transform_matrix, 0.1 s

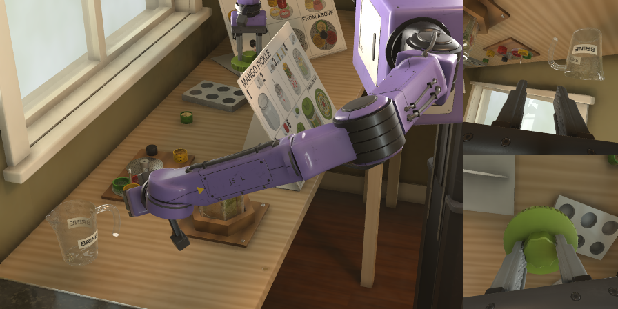R 356 -486 156, 0 -1 -100, 100 -7 0, 41. L 607 284 178, 33 -78 -53, 92 40 -1, 38. Base. Camera 467 1516 944, -2 -88 -48, -100 4 -3
right matrix: 0.075 0.997 -0.003 0.356 0.997 -0.075 -0.006 -0.486 -0.006 -0.003 -1.000 0.156; gripper: 0.041
left matrix: -0.218 0.919 0.330 0.607 0.481 0.395 -0.783 0.284 -0.849 -0.012 -0.528 0.178; gripper: 0.038
base: 0.000 0.000 0.000

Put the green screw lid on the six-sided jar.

right matrix: -0.242 0.970 0.002 0.395 0.970 0.242 0.002 -0.412 0.001 0.002 -1.000 0.180; gripper: 0.031
left matrix: -0.215 0.919 0.331 0.607 0.481 0.395 -0.783 0.284 -0.850 -0.009 -0.527 0.178
